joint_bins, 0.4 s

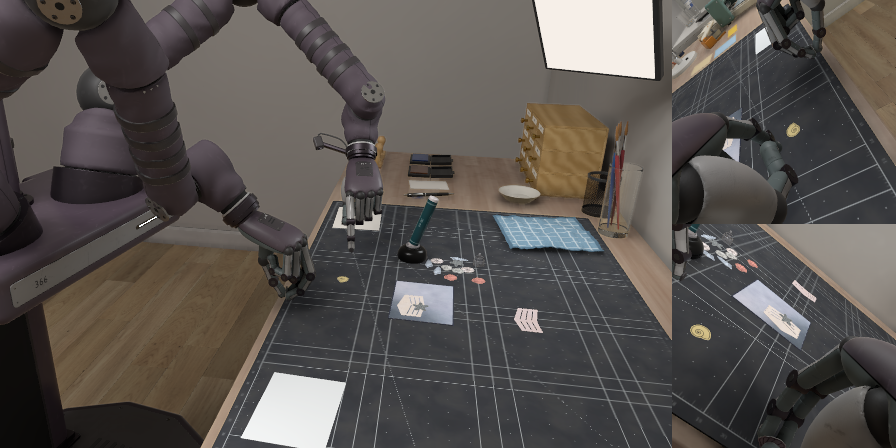R joints -9 52 17 135 -141 56 141, 474 82 33, 9 2 -100, 98 17 9, 0, tips 15 34 139, 24 47 140, 6 48 140, -9 34 63, -22 34 57. L joints 44 34 26 103 6 41 -99, 513 338 48, 0 0 -100, -34 94 0, 0, tips 32 -81 96, 22 -121 138, 5 -32 67, -9 -30 61, -22 -31 56. Torso joints 508. Camera 828 -732 509, -29 88 -37, 95 32 2

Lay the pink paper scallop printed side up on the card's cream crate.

120 120 132 106 171 99 93 0 128 128 128 128 128 128 128 128 128 128 128 128 128 128 128 128 128 128 128 128 128 128 0 128 128 127 128 128 128 128 128 128 128 128 128 128 128 128 128
